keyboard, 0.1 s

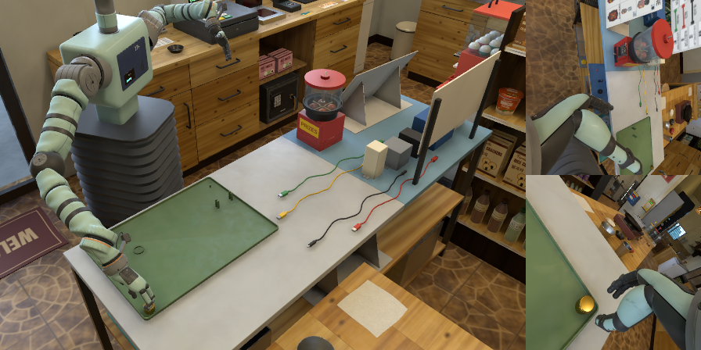R -317 993 728, 0 100 0, 83 0 -56, 38, tips 12 14 105, 20 65 106, 6 65 105. L -153 689 1698, 9 8 -99, -44 -89 -11, 81, tips 13 10 103, 18 -89 104, 3 -90 105. Base. Camera 1063, 0 62 79, 100 -1 0

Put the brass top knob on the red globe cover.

R> d2 f5 w3 x1
